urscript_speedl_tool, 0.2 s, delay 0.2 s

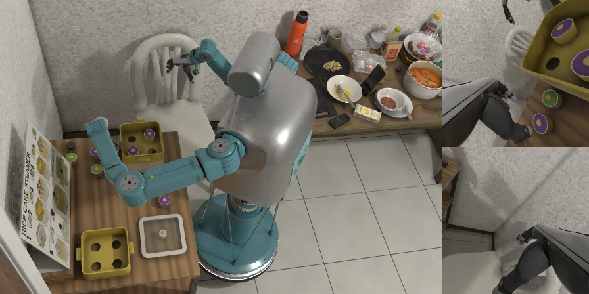R -5 1492 1416, 0 100 0, -88 0 47, 96, tips 15 -12 123, 21 106 124, 4 106 125. L -305 1513 1072, -26 97 0, -4 -1 -100, 40, tips 15 -9 124, 15 -84 125, 6 -43 74. Base. Camera 1624, 9 81 57, 99 -12 0

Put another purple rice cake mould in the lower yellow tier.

speedl(in_tool([0.000, 0.000, 0.000, 0.00, 0.00, 0.00]), a=5) # right
rq_move(0) # right
set_thumb([0.000, 0.000, 0.000]) # right
set_index([0.000, 0.000, 0.000]) # right
set_middle([0.000, 0.000, 0.000]) # right
speedl(in_tool([0.008, 0.008, 0.048, 0.00, -0.06, 0.05]), a=5) # left
rq_move(149) # left
set_thumb([0.000, 0.000, 0.000]) # left
set_index([0.000, 0.000, 0.000]) # left
set_middle([0.000, 0.000, 0.000]) # left
set_base([0.000, 0.000, 0.00])
